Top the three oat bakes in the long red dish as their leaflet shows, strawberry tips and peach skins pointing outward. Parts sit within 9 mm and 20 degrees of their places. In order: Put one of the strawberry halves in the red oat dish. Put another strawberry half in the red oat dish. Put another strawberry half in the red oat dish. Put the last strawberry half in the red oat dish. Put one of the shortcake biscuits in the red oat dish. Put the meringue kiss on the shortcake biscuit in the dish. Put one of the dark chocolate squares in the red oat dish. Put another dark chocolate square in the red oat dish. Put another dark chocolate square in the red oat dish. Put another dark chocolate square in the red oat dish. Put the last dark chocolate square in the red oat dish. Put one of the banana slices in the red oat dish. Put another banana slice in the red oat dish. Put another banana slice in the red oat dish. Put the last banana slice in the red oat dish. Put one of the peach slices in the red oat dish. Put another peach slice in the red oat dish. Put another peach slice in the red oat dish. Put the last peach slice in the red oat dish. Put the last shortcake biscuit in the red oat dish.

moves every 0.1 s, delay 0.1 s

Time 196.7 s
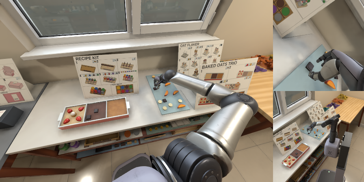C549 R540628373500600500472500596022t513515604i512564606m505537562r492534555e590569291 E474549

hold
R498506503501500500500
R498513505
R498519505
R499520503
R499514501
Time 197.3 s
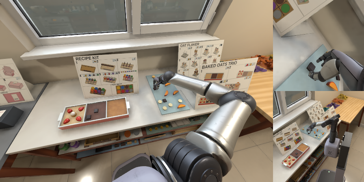C549 R539632374500600500472500596022t513515604i512564606m505537562r492534555e588568293 E474549

hold
hold
hold
Rt500504500i500494500
R499500499t500505500i500493500
Rt500505500i500493500
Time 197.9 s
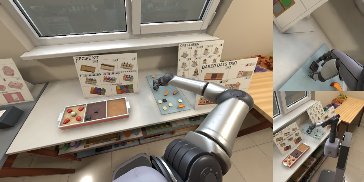C549 R539635375500600500472500596021t513516604i512563606m505537562r492534555e587567294 E474549

Rt500504500i501492499
R499499499t500504500i501493500
Rt499501500i500497500
Rt500504499i500496499
R500498499t501508498i501493497m500500497r500500498
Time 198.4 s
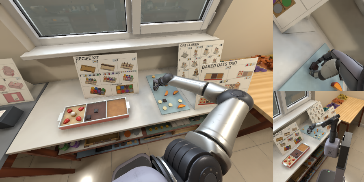C549 R539635374500600500472500596013t513520605i513555606m505537562r492534555e587567294 E474549

R499489499
R497477498t501509498i501491498r500500497
R488466494m500500497
R477462489499501500500r500500498
R463464484m500500497r500500498
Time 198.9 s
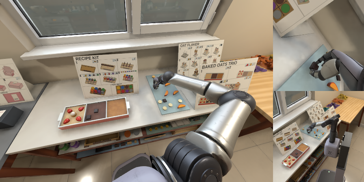C549 R538629374500600500472500596012t513521604i513554606m506537559r492534552e588567293 E474549

R453470479e490487510
R446478476500502499500m500500497r500500498
R443485474
R442491474500502500500
R441495473r500501499
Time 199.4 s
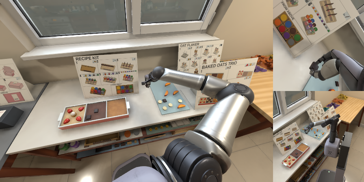C549 R518617365501600500474500597012t513521604i513554606m506537555r492534550e583561297 E474549

R442498473500502500500
R441499473
R441499473500502500500
R441500473e452485520
R442500473500501501500
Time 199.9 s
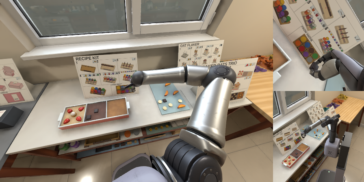C549 R493616354501600500477500597012t513521604i513554606m506537554r492535549e566550307 E474549

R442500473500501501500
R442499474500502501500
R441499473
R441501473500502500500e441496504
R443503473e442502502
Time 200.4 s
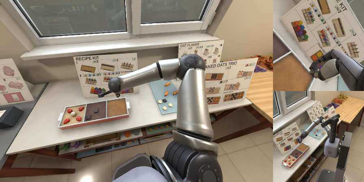C549 R467616343500600500479500598012t513521604i513554606m506537554r492535549e542544314 E474549

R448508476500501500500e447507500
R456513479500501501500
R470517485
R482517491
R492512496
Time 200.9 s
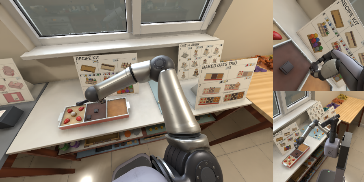C549 R446621334500600499481501598012t513521604i513554606m506537554r492535549e520547314 E474549

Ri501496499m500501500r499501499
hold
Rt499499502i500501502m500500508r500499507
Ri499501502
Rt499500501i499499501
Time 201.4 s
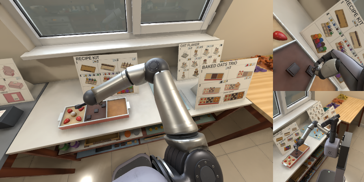C549 R444624333500600500481500598000t514529603i514545604m506537555r491535549e517548314 E474549

Rt499504501i500496500
Rt500496500i500505500
R500499498t500487500i499518500
R501500497500499500500
R502500497
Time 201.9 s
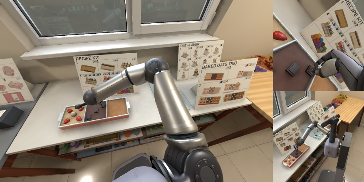C549 R444624333500600500481500598005t513525605i514549606m506537562r492534556e517548314 E474549

R502500497501498500500
R502500497
R502501497500498500500
R501502497
R501503498
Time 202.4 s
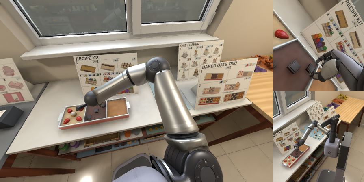C549 R444624332500600500479500598021t513516604i513563606m506537562r492534556e518548314 E474549

R500504498
R500504498
R500505498
R500506499
R500507499
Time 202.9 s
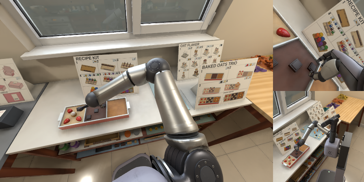C549 R445626332500600500478500598022t513516604i513563606m506537562r492534556e518548315 E474549

R500506500
R500505499
R500504499
R500502499
hold
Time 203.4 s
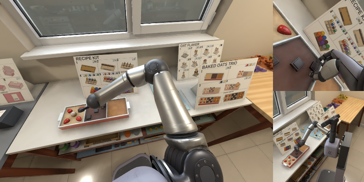C549 R445629332500600500478500598022t513516604i513563606m506537562r492534556e517550315 E474549

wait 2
R500499499501499500500t500502500i500497500
Rt500505500i500494500
Rt500505500i500494500
Rt500505500i500494500
R499499500t500504500i500494500
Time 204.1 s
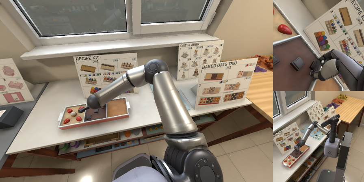C549 R445629332500600500478500597016t513519604i513558606m506537562r492534556e517550315 E474549

Rt500504500i500494500
Rt500503500i500495499
R500499499500500499500t500507498i501492497m500500498r500500497
R500498499m500500497
R500496499t501511498i502491498
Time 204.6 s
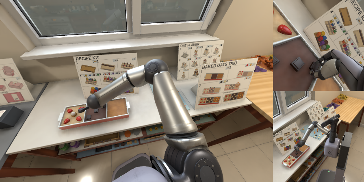C549 R445629332500600500478500597013t513521605i513554606m506537562r492534555e517550315 E474549

R498495500500501500500m500500497r500500498
R497495502500502500500t501510498i501491498r500500498
R497497503500503500500
R497500503500503500500m500500497r500500498
R498502501
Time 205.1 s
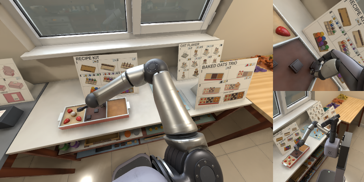C549 R444627333500600500480500598012t513522605i513555606m506537558r492534551e517549314 E474549

R498503500
R499503500500501500500m500500498r500501498
hold
hold
hold
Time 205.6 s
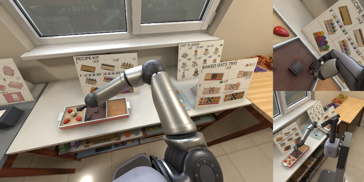C549 R444629333500600500482500598012t513522605i512554606m506537554r492535549e515550314 E474549

hold
hold
hold
R501499498
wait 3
Rt500507498i501493498
Rt500502500i500498500
Rt500499500i500501500
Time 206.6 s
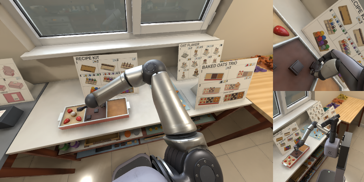C549 R444629333500600500482500598012t512521605i512555606m506537554r492535548e516550314 E474549

Rt500498500i500502500
Rt500497500i500503500
Rt500496500i500504500
Rt500498500i500504500m500500501r500500501
Rt500501500m500499504r500499504
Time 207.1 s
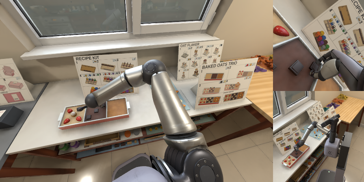C549 R444629333500600500482500598018t512518605i512559606m506537554r492535548e516550314 E474549

Rm500500505
Rm500500505r500499504
R499498500i500501499
R499496500r500500501
R500493500
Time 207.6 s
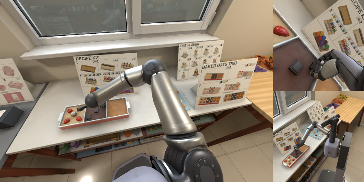C549 R444628333500600500482500598017t512519605i513560605m506537560r492534553e516550314 E474549

R502485499e506495500
R506476500500501500500e511490499
R519471504500504500500i500499501m499500501r500500501e523485499
R535472509500508500500m499500502r500500502e534483499
R550480513500510500500i500499500e546488501
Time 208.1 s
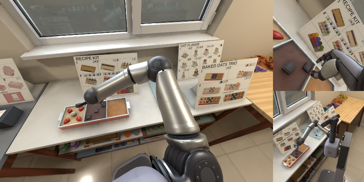C549 R448620334500600500485500599017t512519605i512561605m505537560r492534554e520546314 E474549

R559489517500512500500
R562496519500512500500m500500501
R562498520500513499500
R562499521500513499500e551504495
R561499523500513499500e551508493
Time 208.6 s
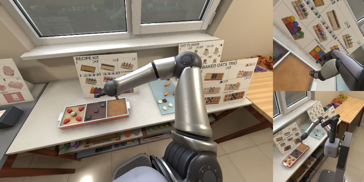C549 R473616342500600500503500600017t512519605i513560605m505537562r492534555e541543313 E474549

R561500525500512500500
R560499526500512499500
R559500526500512499500
R558499528500513499500e540515486
R558499530500513500500
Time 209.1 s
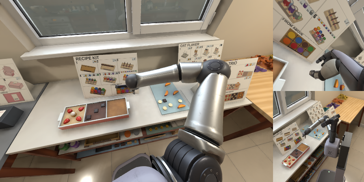C549 R500616353500600500521500598017t512519605i513560605m505537562r492534555e562546308 E474549

R558500531500513500500
R557500532501512499500
R555500533501512499500
R554499535500512499500
R554499537500512500500
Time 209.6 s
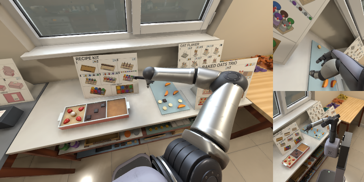C549 R526616367500600500539500592017t512519605i513560605m505537562r492534555e576553302 E474549

R554499538500512500500e507510497
R553499539501513500500e502508501
R552500539501513499500e496505505
R550501540501513499500e489502510
R548506541501512499500e483503515
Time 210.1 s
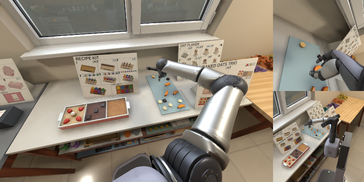C549 R550616383500600499556501583017t512519605i513560605m505537562r492534555e578557301 E474549

R546510542501512500500e477506519
R541518538501511500500
R533522532501509500500
R521524522501507499500
R511521513501505499500
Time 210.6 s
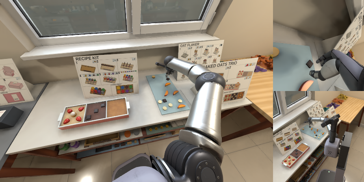C549 R569623400499600499569501572017t512519605i513560605m505537562r492534555e569560309 E474549

R504514505
hold
hold
hold
hold
R499499499
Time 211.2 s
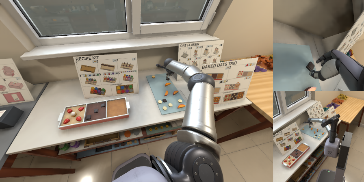C549 R571628402500600500572500570017t512519605i513560605m505537562r492534555e564564312 E474549

hold
R499499499
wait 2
R502505501t500496500i500503500
R504511503
R504517503t500497500i500503500
R502518502
R500513500
